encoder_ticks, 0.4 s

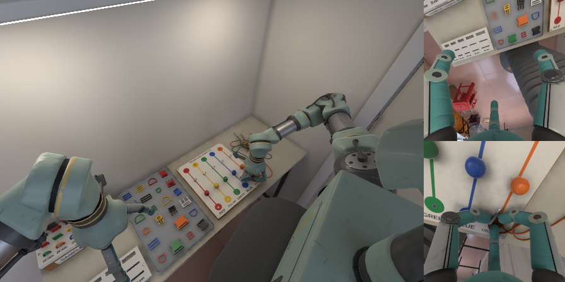R joints 61 71 -94 127 -142 85 -32, 318 -339 776, 0 0 -100, -37 -93 0, 16, tips 0 -16 133, 14 8 133, -14 8 132. L joints 111 42 -93 120 -108 112 -49, 406 171 1070, 0 0 -100, 0 -100 0, 142, tips 0 82 147, 71 -41 147, -71 -41 147. Torso joints 365. Base. Camera 159 149 1537, 43 -54 -73, -78 -62 -1
2741,2858,978,3498,429,3012,1689,16,0,-16,133,14,8,133,-14,8,132,3306,2522,990,3409,819,3322,1495,142,0,82,147,71,-41,147,-71,-41,147,365,0,0,2048

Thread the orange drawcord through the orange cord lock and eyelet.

2736,2858,977,3497,425,3004,1691,15,0,-14,133,12,7,132,-13,7,132,3306,2521,990,3409,819,3322,1495,142,0,82,147,71,-41,147,-71,-41,147,365,0,0,2048
